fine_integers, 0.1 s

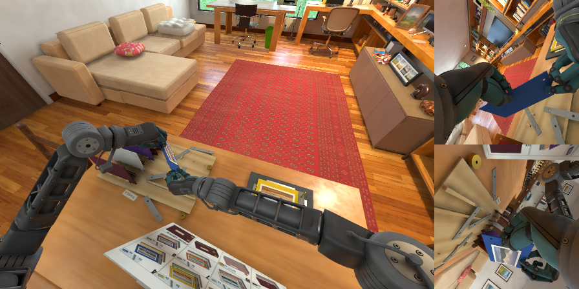R 485 286 145, 69 69 -23, -73 65 -21, 0, tips 15 40 124, 24 51 125, 6 53 124, -10 40 63. L 522 358 229, 44 0 -90, -70 63 -34, 0, tips 15 -39 124, 24 -53 125, 6 -54 125, -10 -43 56. Base. Camera 233 28 667, 62 24 -75, 36 -93 0
48468,28614,14494,-8803,15999,4000,0,1514,3990,12390,2425,5123,12544,559,5269,12427,-979,4008,6257,52244,35833,22941,-11704,24562,-2632,0,1475,-3878,12429,2410,-5330,12522,619,-5417,12524,-1000,-4315,5593,0,0,0

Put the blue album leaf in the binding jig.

48472,28622,14502,-8806,15996,3998,0,1714,5532,11772,2112,4153,12171,523,4671,12146,-980,4008,5984,52246,35836,22963,-11704,24561,-2629,1059,1476,-3129,12426,2405,-6131,12520,622,-6167,12518,-999,-4220,5794,-4,0,0
